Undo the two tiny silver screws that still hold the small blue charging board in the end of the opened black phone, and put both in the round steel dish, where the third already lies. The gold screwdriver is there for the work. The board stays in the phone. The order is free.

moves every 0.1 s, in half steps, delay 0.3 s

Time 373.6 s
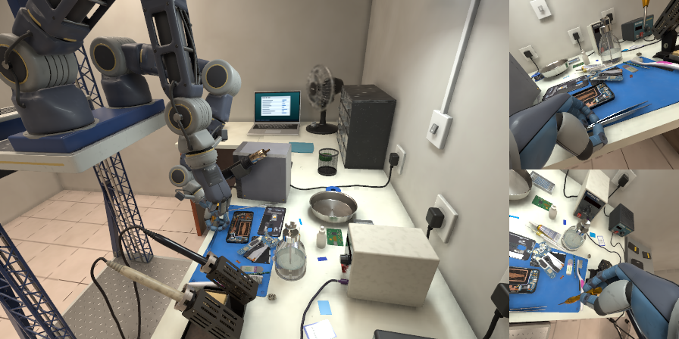C527 R469586367474593527562538431000t516533603i521546605m505545605r491532550e446455388 L461633401501587450400501500000t515471589i516457591m505464558r492465551e471525445

hold
L498496500
L498494500
L498490500
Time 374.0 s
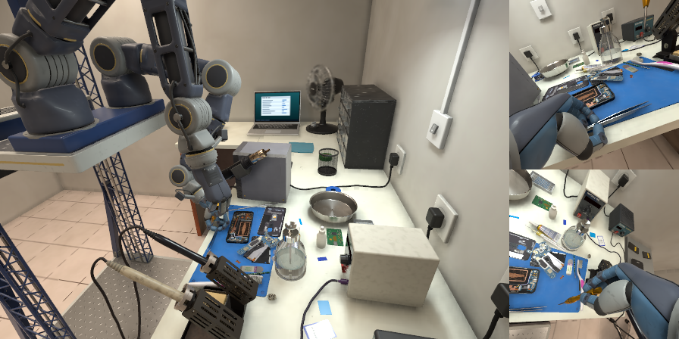C527 R469586367474593527562538431000t516533603i521546605m505545605r491532550e446455388 L461633401501587450400501499000t515471589i516457591m505464558r492465551e471525445

L498484500
L500476500502500498500
L504468499504502497500
L512454496510506497500
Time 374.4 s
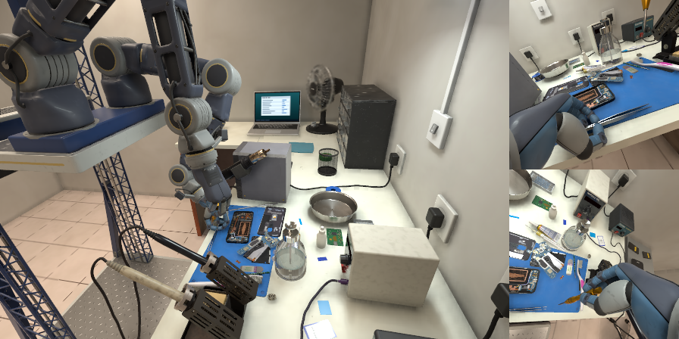C527 R469586367474593527562538431000t516533603i521546605m505545605r491532550e446455388 L461632401501587450400501500000t515470590i516457592m505464558r492465551e471524445

L520442495517510493500
L527440494527514490500t500498500i501503499
R496500501500502502500 L533444493534518487500
R492504501503504506500 L537450493536520485500
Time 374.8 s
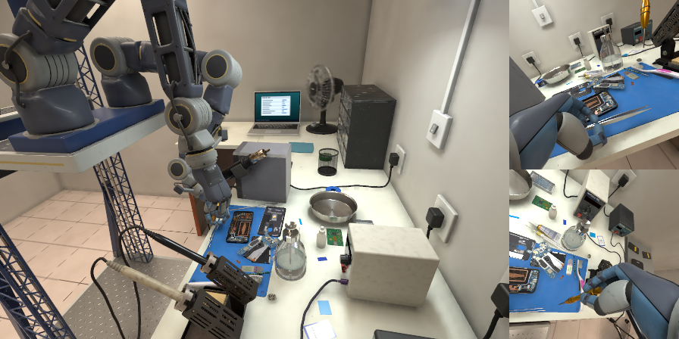C527 R469586367474593527562538431000t516533603i521546605m505545605r491532550e446455388 L463623401502589455400504503000t515470590i516457592m505464558r492465551e472512442

R488510502507508509500 L539458492538520484500t500497499
R482518503512514516500 L541464490538520484500
R476526503515516522500 L539468490538520484500
R471530506518520528500 L539470492538520484500
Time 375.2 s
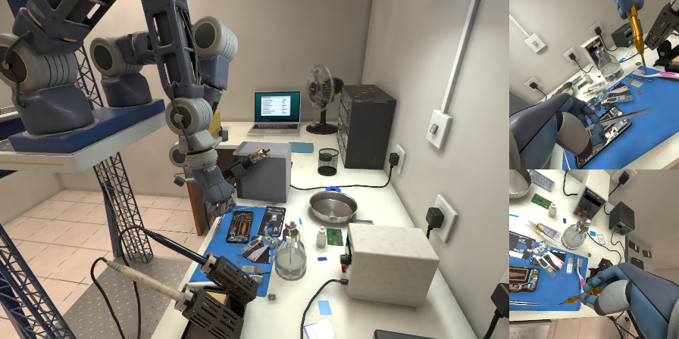C527 R469586367472591529559540430000t516533603i521546605m505545605r491532550e447456386 L471613400507597478402511518000t515470590i517458592m505464558r492465551e467494431

R469534507520522529500 L541474492538520484500
R469536509522522529500 L541482492538520486500
R467536509522522529500 L537488493536518487500
R467536511521522531500 L533498493529516488500
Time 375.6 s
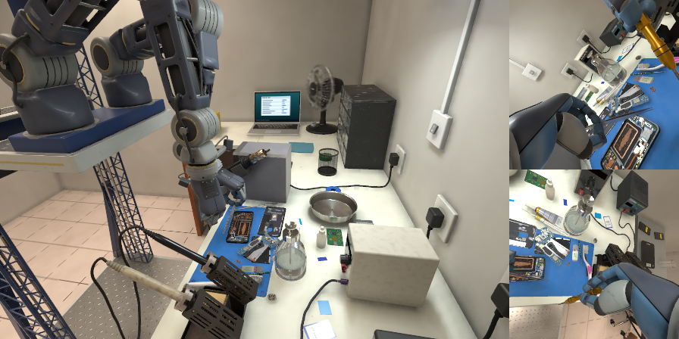C527 R463592368461581544541558429000t516533603i521546605m505545605r491532550e448463377 L480606399517598505408514536000t515470590i517458592m505464558r492465551e459484420

R468538515521522531500 L529508494523512491500
R466540517520524529500 L522514497513508494500e496522486
R466544519520524529500 L514514498506504497500e504520497
R473548522520520527500 L506510501e504516499
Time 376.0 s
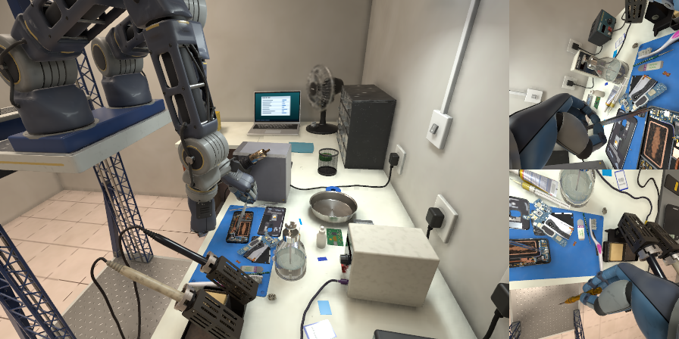C527 R457599371454565561517574435000t516533603i521546605m505545605r491532550e450471370 L488604398527593524414512550000t515470590i517458592m505464558r492465551e454483414

R477552520515516522500 Le500506498
R484548514510510515500
R492542511507506509500
R497530507503504504500
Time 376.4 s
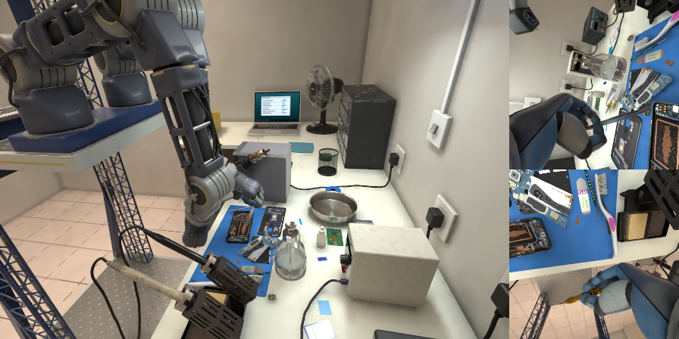C527 R450610376454541579487584448000t516533603i521546605m505545605r491532550e452491362 L492608398530591529417510554000t515470590i517458592m505464558r492465551e454486412

R499522504 L498498500
R498510502
R498502500500500500500
hold
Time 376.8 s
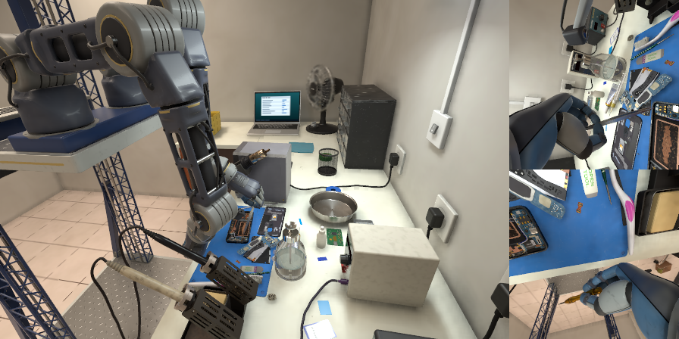C527 R448618378455535582479585452000t516533603i521546605m505545605r491532550e452500361 L492607398530591529417511554000t515470590i517458592m505464558r492465551e454486412

hold
hold
hold
Lt501497499
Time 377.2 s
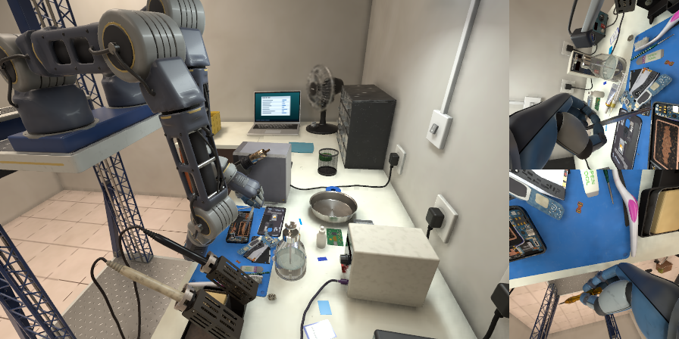C527 R448619378455535582479585452000t516533603i521546605m505545605r491532550e452501361 L492608398530591529417511554000t515470590i517458592m505464558r492465551e454486411

L498498502
hold
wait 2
L502502500
L504506499r500500501
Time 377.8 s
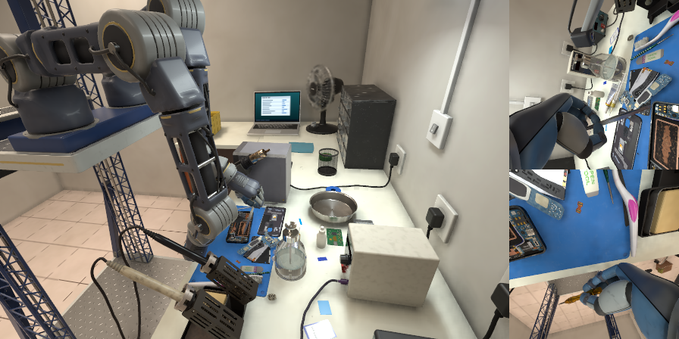C527 R448619378455535582479585452000t516533603i521546605m505545605r491532550e452501361 L492608398530591529417511554000t515469590i517458592m505464558r492465551e454486412

L504508499
L502508500t500498500m500500501
L500506500r500500501
L500504500t500498499
Li499501499m500500501
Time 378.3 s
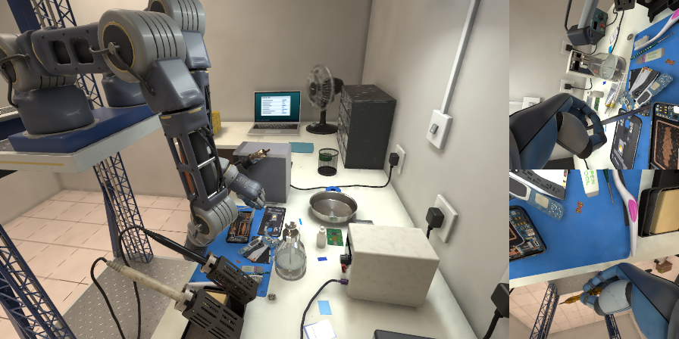C527 R448619378455535582479585452000t516533603i521546605m505545605r491532550e452501361 L493609398530591529417511554000t515469590i517458592m505464558r492465551e454488411

hold
Lr500500501
hold
hold
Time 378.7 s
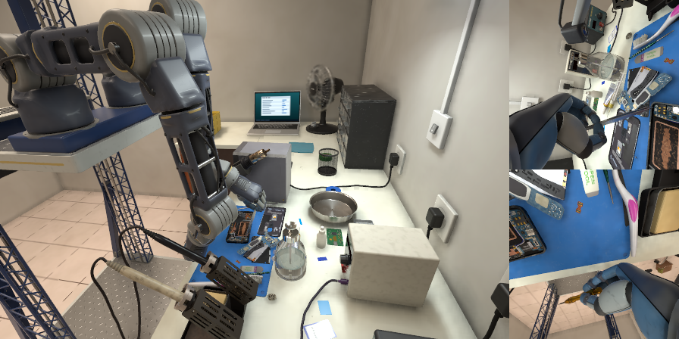C527 R448619378455535582479585452000t516533603i521546605m505545605r491532550e452501361 L493610397530591529417511554000t515470590i516457592m505464559r491465552e454489411

L496500501m500500501
L492504501t500499500
L492506501
L494504501
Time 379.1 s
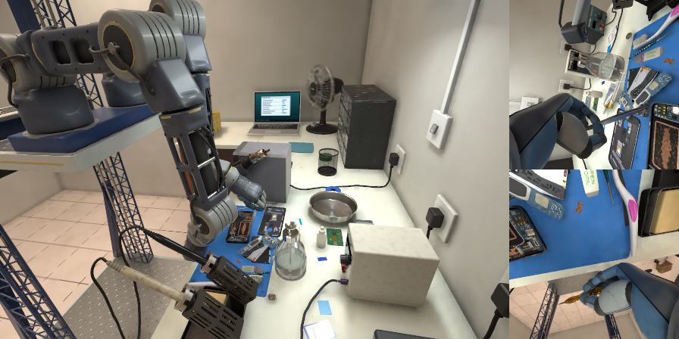C527 R448619378455535582479585452000t516533603i521546605m505545605r491532550e452501361 L493610397530591529417511554000t515469590i516457592m505464559r491465553e454489411

L496500501
hold
hold
L498498500
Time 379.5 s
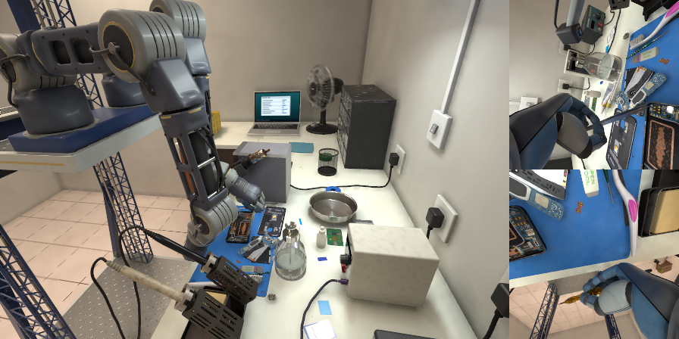C527 R448619378455535582479585452000t516533603i521546605m505545605r491532550e452501361 L492612397530591529417511554000t515470591i516457592m505464560r491465553e454490411

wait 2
L496500503
L497502505
hold
L498502502
hold
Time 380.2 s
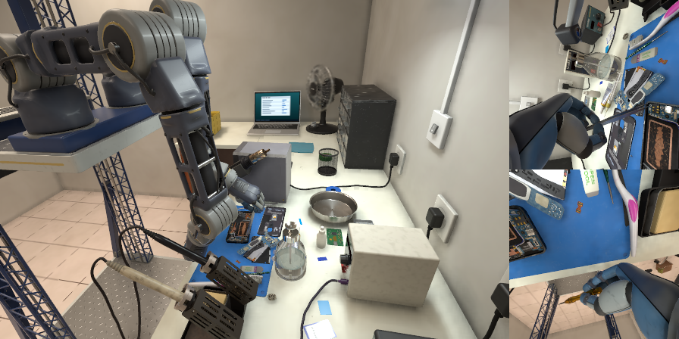C527 R448619378455535582479585452000t516533603i521546605m505545605r491532550e452501361 L491612398530591529417511554000t515470591i516457592m505464560r491465553e454491411

L498500500
hold
hold
Lt500498499
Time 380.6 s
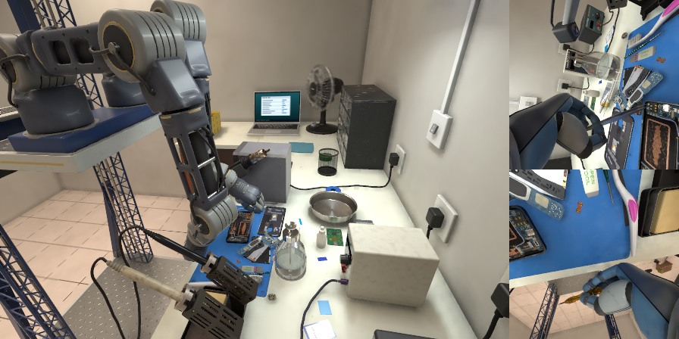C527 R448619378455535582479585452000t516533603i521546605m505545605r491532550e452501361 L491613398530591529417511554000t515470591i516457592m505464560r491465553e454491411

L500498500
hold
L500498500m500500499
Lr500500499
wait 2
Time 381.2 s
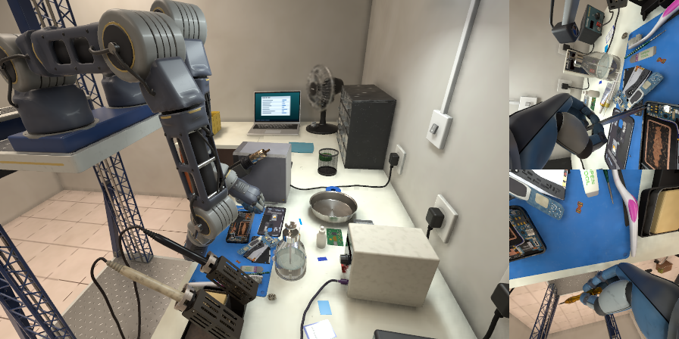C527 R448619378455535582479585452000t516533603i521546605m505545605r491532550e452501361 L492613398530591529417511554000t515470591i516457592m505464560r491465553e454491411

Lt501497498i501503498
Lm500499499r500500499
hold
hold
L500498500
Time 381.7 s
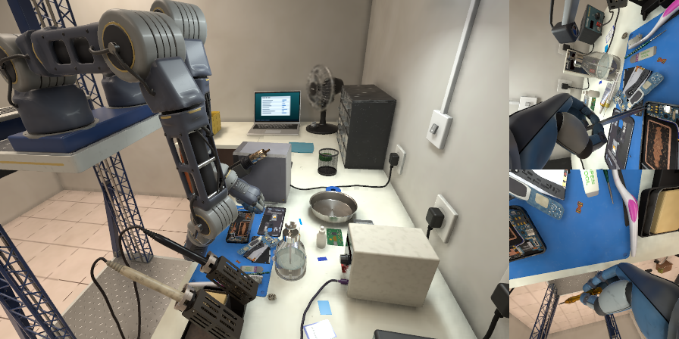C527 R448619378455535582479585452000t516533603i521546605m505545605r491532550e452501361 L492613398530591529417511554000t515469590i516457592m505464559r491465552e454491411

hold
hold
hold
hold
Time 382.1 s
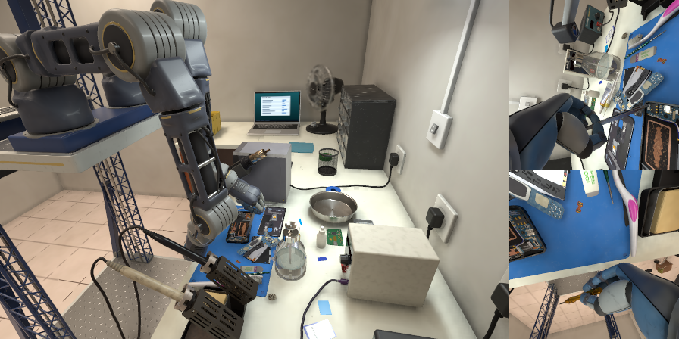C527 R448619378455535582479585452000t516533603i521546605m505545605r491532550e452501361 L492613397530591529417511554000t515469590i517457592m505463558r492465551e454491411

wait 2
Lt500498499i500502499
L498498502
Lt500499500r500500501
L498496502m500500501
L498496502
hold
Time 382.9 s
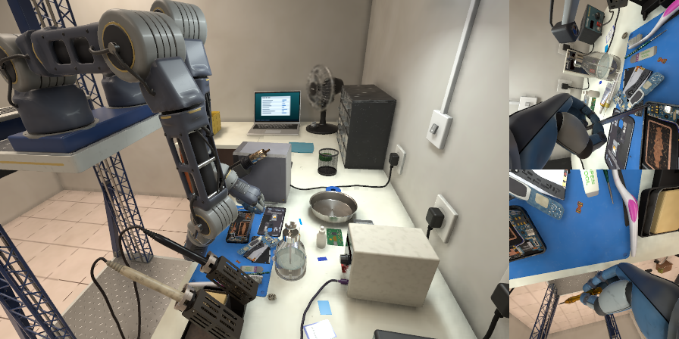C527 R448619378455535582479585452000t516533603i521546605m505545605r491532550e452501361 L492613398530591529417511554000t515469590i516457592m505463558r492465551e454491411

L498498502m500500501
Lr500500501
hold
hold
Lt500498499
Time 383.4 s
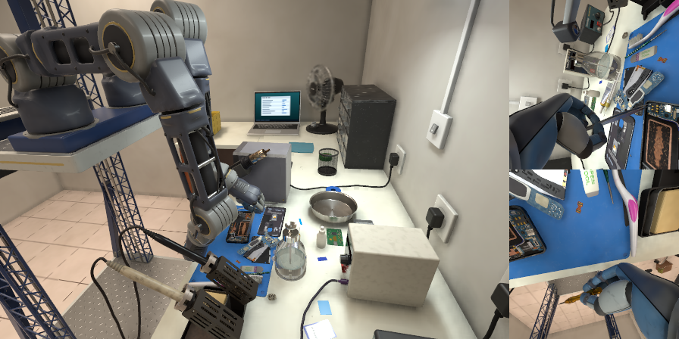C527 R448619378455535582479585452000t516533603i521546605m505545605r491532550e452501361 L492612398530591529417511554000t515470590i516457592m505463559r491465552e454491411

L498500500r500500499
hold
Lm500500499
hold
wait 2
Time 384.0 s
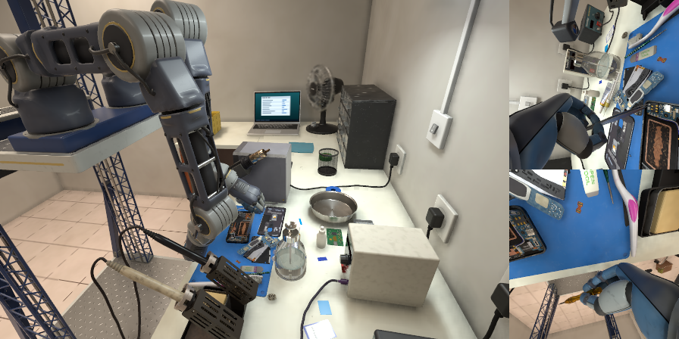C527 R448619378455535582479585452000t516533603i521546605m505545605r491532550e452501361 L492613398530591529417511554000t515470590i516457592m505463559r491465552e454491411

Lt500497499
Li500503499r500500499
hold
Lm500500499
hold
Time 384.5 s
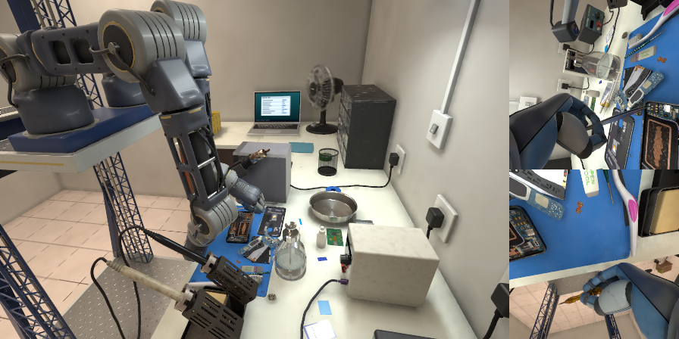C527 R448619378455535582479585452000t516533603i521546605m505545605r491532550e452501361 L492613398530591529417511554000t515470590i516457592m505463558r492465552e454491411

hold
L500496502
L501492504500498500500
L497488508494492501500
L494488513488484504500
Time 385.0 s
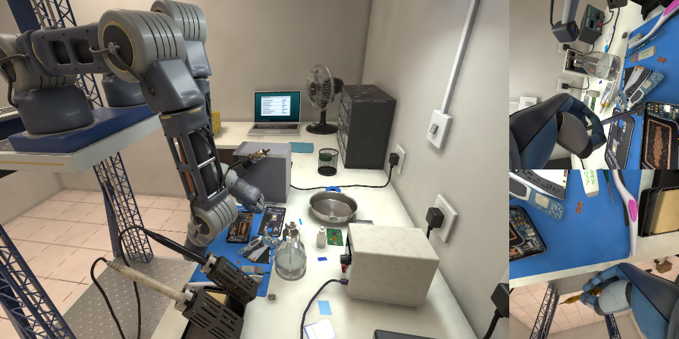C527 R448619378455535582479585452000t516533603i521546605m505545605r491532550e452501361 L492613398530591529417511554000t515469590i516458592m505463558r492465551e454491411

L493494519481476507500e525494533
L490504526475468508500
L488512528471462508500
L486514528471460508500
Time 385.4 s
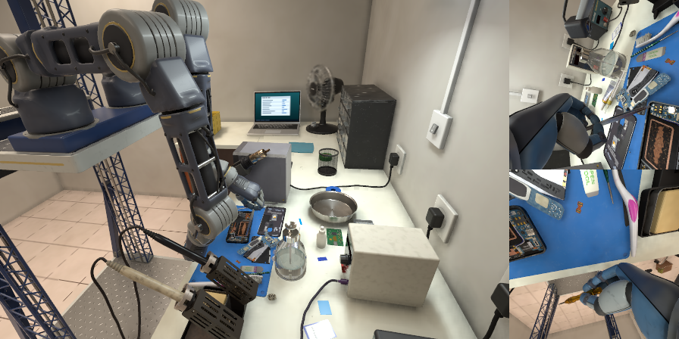C527 R448619378455535582479585452000t516533603i521546605m505545605r491532550e452501361 L491611400525594524411512543000t515469590i516458592m505463558r492466551e457489415

L484516527471462510500
L481516523473466508500
L482516517477470507500
L486512512480476505500
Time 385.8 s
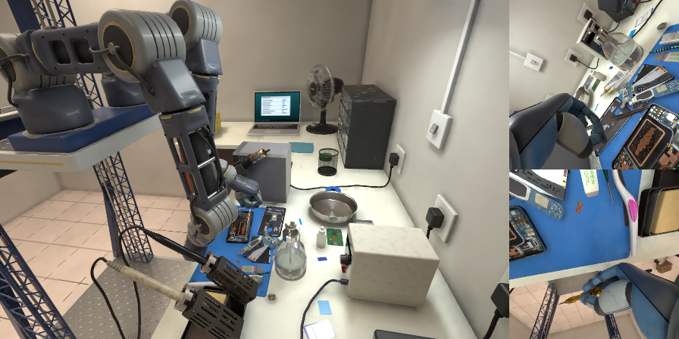C527 R448619378455535582479585452000t516533603i521546605m505545605r491532550e452501361 L488614405513599509402512513000t515469590i516458592m505463558r492466551e463492423

L493506507
L496502503496496503500
hold
L498498502500500500500
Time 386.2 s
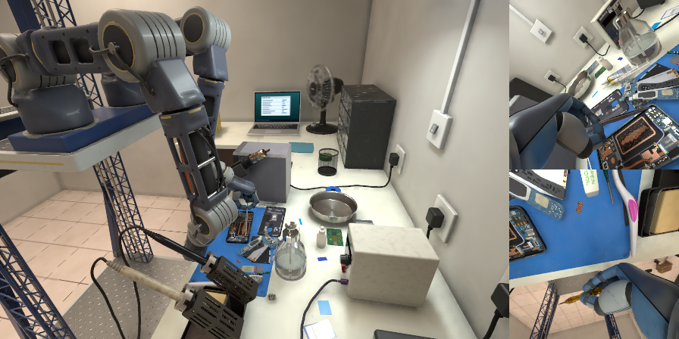C527 R448619378455535582479585452000t516533603i521546605m505545605r491532550e452501361 L485617408509600497401509495000t515469590i516458592m505463558r492466551e466495428

hold
L498500500t500498499i500502499
Lm500500501
L498500500r500500501
L498502500
L498502498i500501499m500500501
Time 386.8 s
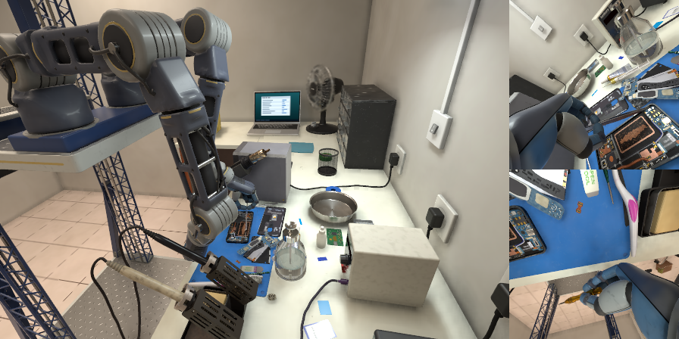C527 R448619378455535582479585452000t516533603i521546605m505545605r491532550e452501361 L485618408509600497401508494000t515469590i516458592m505463558r492466551e466495428

Lr500500501
Lt500499499m500500501
hold
hold
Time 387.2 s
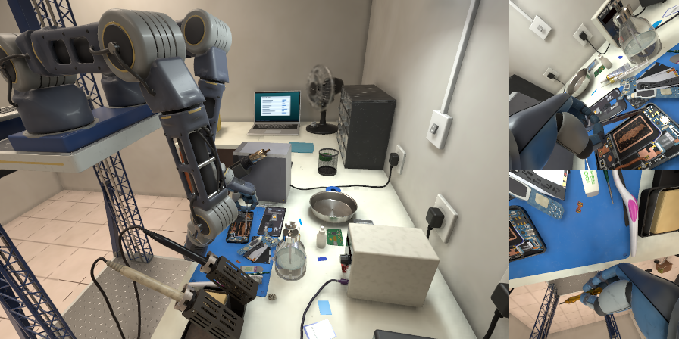C527 R448619378455535582479585452000t516533603i521546605m505545605r491532550e452501361 L485618407509600497401508494000t515469590i516457592m506463559r492466552e466496428

hold
L500502500m500500501
L502504500
L502504500
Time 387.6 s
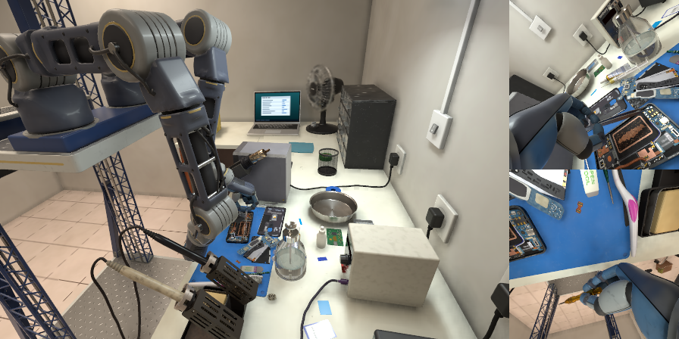C527 R448619378455535582479585452000t516533603i521546605m505545605r491532550e452501361 L485618407509600497401508494000t514470590i516457592m506463559r492466553e466496428

L500504500
L498504500
hold
L498500500
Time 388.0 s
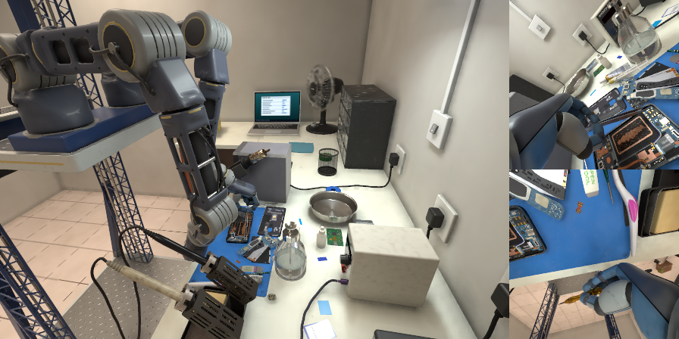C527 R448619378455535582479585452000t516533603i521546605m505545605r491532550e452501361 L485619407509600497401508494000t514470590i516457592m506463560r492466553e466497428

hold
hold
hold
L498498502t501498499i501503498
L499498504m500500499
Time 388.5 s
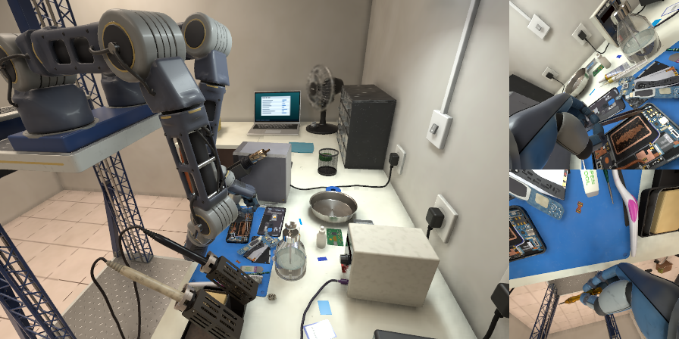C527 R448619378455535582479585452000t516533603i521546605m505545605r491532550e452501361 L485620407509600497401508494000t514470590i516457592m506463560r492466553e466498428

L499498506
hold
Li500502499r500500499
hold
hold
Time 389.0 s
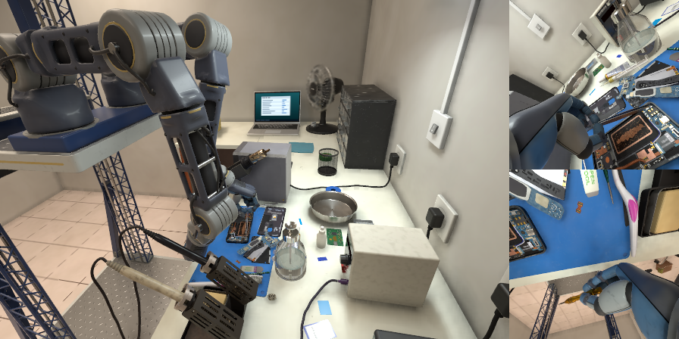C527 R448619378455535582479585452000t516533603i521546605m505545605r491532550e452501361 L485620408509600497401508494000t515470590i517458591m506463559r492466553e466498428

hold
Lt500498500
Lr500500501
hold
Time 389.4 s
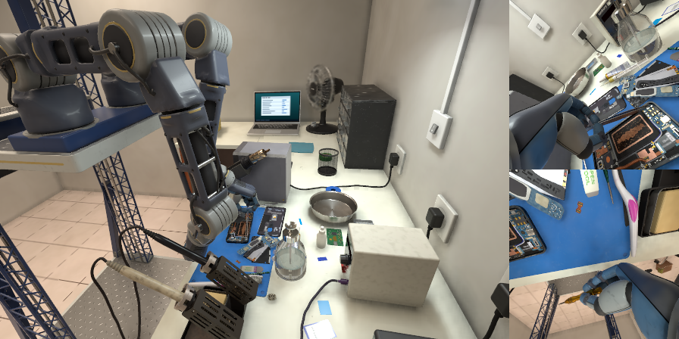C527 R448619378455535582479585452000t516533603i521546605m505545605r491532550e452501361 L485620408509600497401508494000t515470590i516457592m506463559r492466552e466498428

hold
Lm500500501
Li500501499
hold
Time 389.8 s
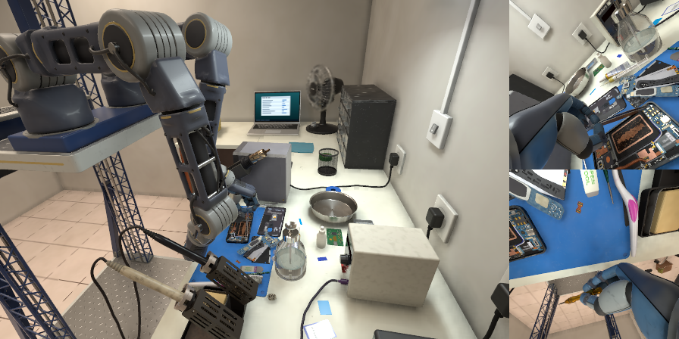C527 R448619378455535582479585452000t516533603i521546605m505545605r491532550e452501361 L485620408509600497401508494000t515470590i516457592m506463559r492466553e466498428

hold
hold
hold
L496496501
hold
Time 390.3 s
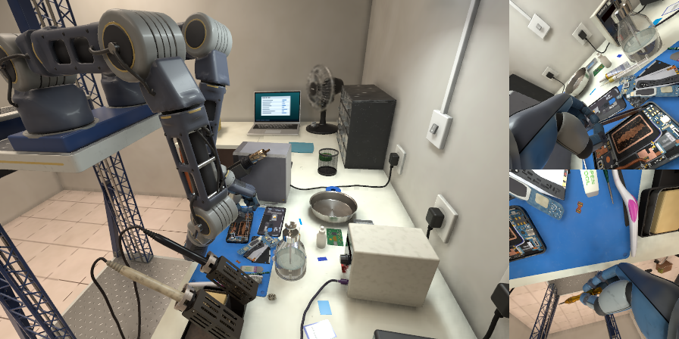C527 R448619378455535582479585452000t516533603i521546605m505545605r491532550e452501361 L485620408509600497401508494000t515470590i516457592m506463560r492466553e466498428

L494496501
hold
hold
hold
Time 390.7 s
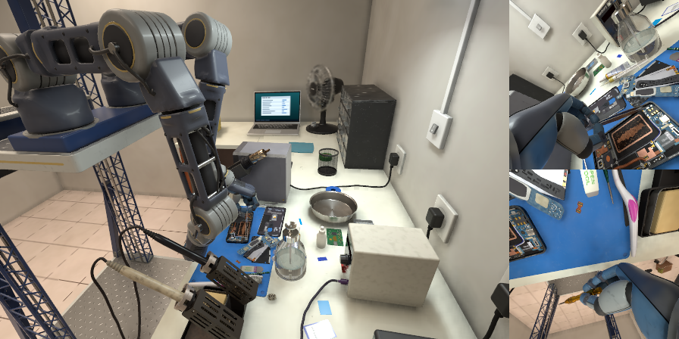C527 R448619378455535582479585452000t516533603i521546605m505545605r491532550e452501361 L485620408509600497401508494000t515470590i516457592m506463560r492466553e466498428

hold
L498496500
hold
hold
L498498500
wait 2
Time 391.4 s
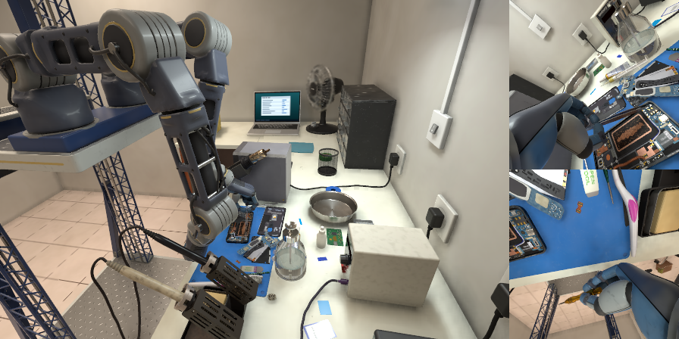C527 R448619378455535582479585452000t516533603i521546605m505545605r491532550e452501361 L484619408509600497401508494000t515470590i516457592m506463560r492466553e466497428

L496500501
hold
hold
L498500500
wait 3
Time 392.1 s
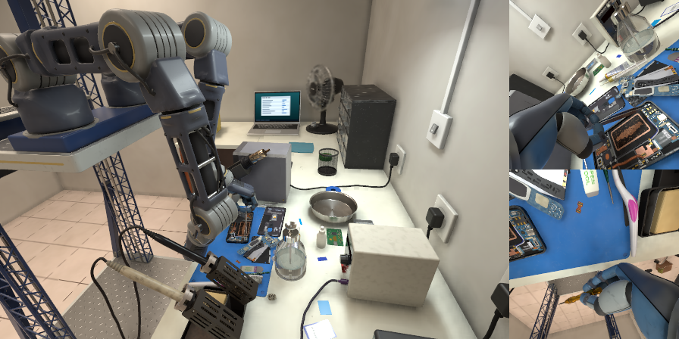C527 R448619378455535582479585452000t516533603i521546605m505545605r491532550e452501361 L484620408509600497401508494000t515470590i516457592m506463560r492466553e466498428

hold
hold
L500500500
hold
L498500502
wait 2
L498498500
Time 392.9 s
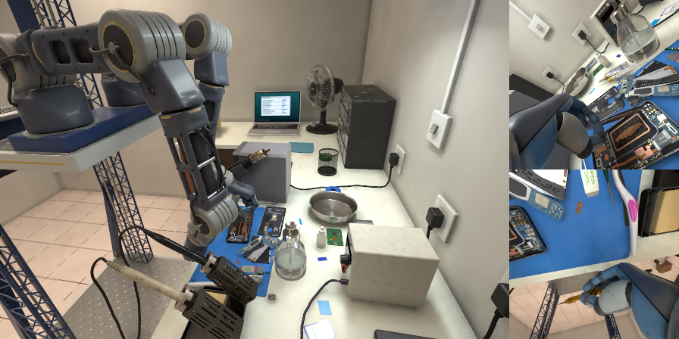C527 R448619378455535582479585452000t516533603i521546605m505545605r491532550e452501361 L484620408509600497401508494000t515470590i516457592m506463560r492466553e466498428

hold
hold
hold
L498500500
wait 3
Lt500497498i501503498m500500499
Lr500500499
Lm500500498
Li500503499r500500498
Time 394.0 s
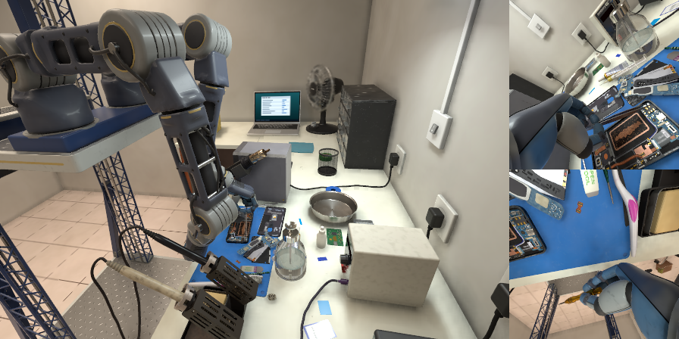C527 R448619378455535582479585452000t516533603i521546605m505545605r491532550e452501361 L484621407509600497401508494000t515470590i516457592m506463560r492466553e466498428

hold
hold
hold
hold
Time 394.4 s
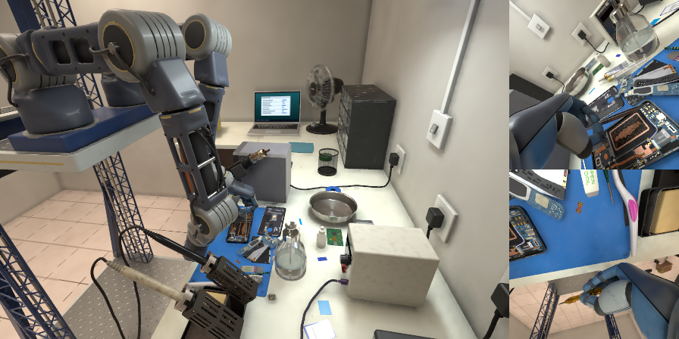C527 R448619378455535582479585452000t516533603i521546605m505545605r491532550e452501361 L484621407509600497401508494000t515469590i516457592m506463558r492465551e466498428

Lt500498499i500502499
Lr500500501
Lm500500501
Lt500499500
Lr500500501
hold
Lm499500501
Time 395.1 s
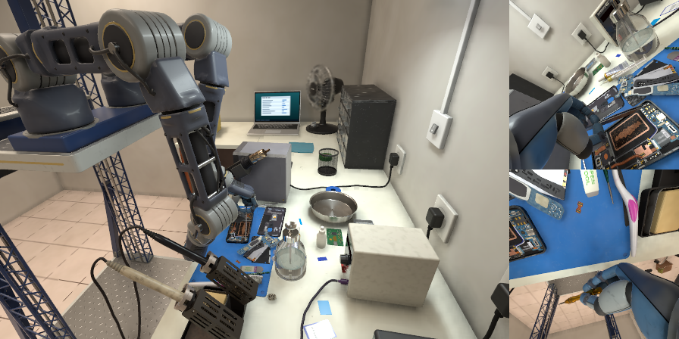C527 R448619378455535582479585452000t516533603i521546605m505545605r491532550e452501361 L484621407509600497401508494000t515469590i516457592m506463558r492466551e466498428

Lr500500501
hold
Li500501499m500500501
hold
L500498502
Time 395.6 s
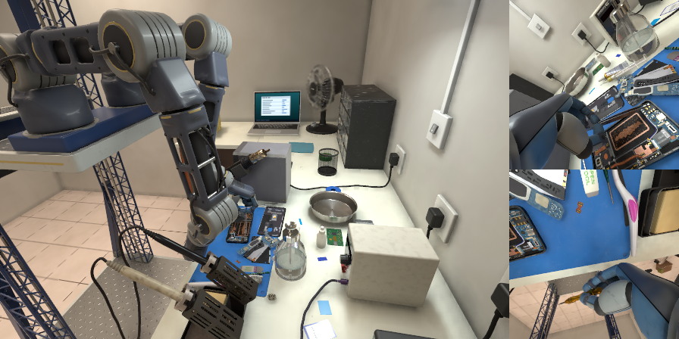C527 R448619378455535582479585452000t516533603i521546605m505545605r491532550e452501361 L484621407509600497401508494000t515470590i516457592m505464559r492466553e466498428

hold
hold
hold
Lt500498499i500503499
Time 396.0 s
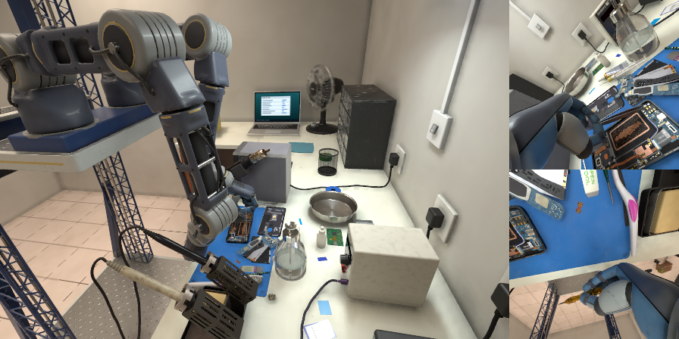C527 R448619378455535582479585452000t516533603i521546605m505545605r491532550e452501361 L484621408509600497401508494000t515470590i516457592m505464560r492466553e466498428

hold
L498500500
Lm500500499r500500499
hold
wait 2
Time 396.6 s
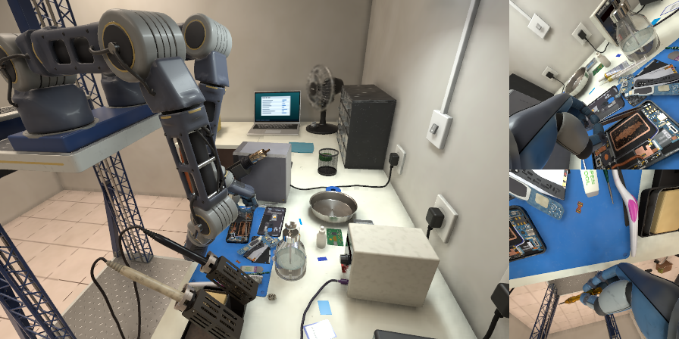C527 R448619378455535582479585452000t516533603i521546605m505545605r491532550e452501361 L484621408509600497401508494000t515470590i516457592m505464560r492466553e466499428

L498498502t500497499
hold
hold
L498500502
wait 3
